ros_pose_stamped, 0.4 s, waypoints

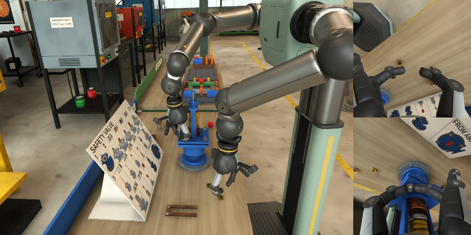R 512 108 919, -12 -7 -99, 45 -89 1, 12, tips 0 -18 129, 23 84 143, 0 12 131, -23 82 143. L 399 374 868, 2 -3 -100, 73 68 -1, 27, tips 0 24 129, 23 -103 129, 0 -21 131, -23 -102 130. Base. Camera 586 1059 1434, -6 -91 -40, -100 8 -4
right_pose: {position: {x: 0.5116, y: 0.1082, z: 0.9190}, orientation: {x: 0.970, y: 0.231, z: -0.068, w: 0.019}}
right_gripper: {position: 0.0123}
right_thumb: {thumb_x: 0.0000, thumb_y: -0.0180, thumb_z: 0.1288}
right_index: {index_x: 0.0230, index_y: 0.0843, index_z: 0.1430}
right_middle: {middle_x: 0.0000, middle_y: 0.0120, middle_z: 0.1306}
right_ring: {ring_x: -0.0230, ring_y: 0.0817, ring_z: 0.1433}
left_pose: {position: {x: 0.3992, y: 0.3744, z: 0.8679}, orientation: {x: 0.400, y: 0.916, z: -0.010, w: 0.016}}
left_gripper: {position: 0.0274}
left_thumb: {thumb_x: 0.0000, thumb_y: 0.0236, thumb_z: 0.1289}
left_index: {index_x: 0.0230, index_y: -0.1029, index_z: 0.1288}
left_middle: {middle_x: 0.0000, middle_y: -0.0215, middle_z: 0.1307}
left_ring: {ring_x: -0.0230, ring_y: -0.1017, ring_z: 0.1301}
base: {forward: 0.0000, left: 0.0000, turn_left: 0.000}

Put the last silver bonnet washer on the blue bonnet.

right_pose: {position: {x: 0.5192, y: 0.0623, z: 0.9728}, orientation: {x: 0.982, y: 0.174, z: -0.068, w: 0.016}}
right_gripper: {position: 0.0230}
right_thumb: {thumb_x: 0.0000, thumb_y: -0.0237, thumb_z: 0.1287}
right_index: {index_x: 0.0230, index_y: 0.0951, index_z: 0.1358}
right_middle: {middle_x: 0.0000, middle_y: 0.0198, middle_z: 0.1306}
right_ring: {ring_x: -0.0230, ring_y: 0.0927, ring_z: 0.1363}
left_pose: {position: {x: 0.3934, y: 0.3198, z: 0.8178}, orientation: {x: 0.208, y: 0.976, z: -0.018, w: 0.063}}
left_gripper: {position: 0.0275}
left_thumb: {thumb_x: 0.0000, thumb_y: 0.0240, thumb_z: 0.1292}
left_index: {index_x: 0.0230, index_y: -0.1025, index_z: 0.1291}
left_middle: {middle_x: 0.0000, middle_y: -0.0209, middle_z: 0.1306}
left_ring: {ring_x: -0.0230, ring_y: -0.1030, ring_z: 0.1290}
base: {forward: 0.0000, left: -0.0001, turn_left: 0.000}
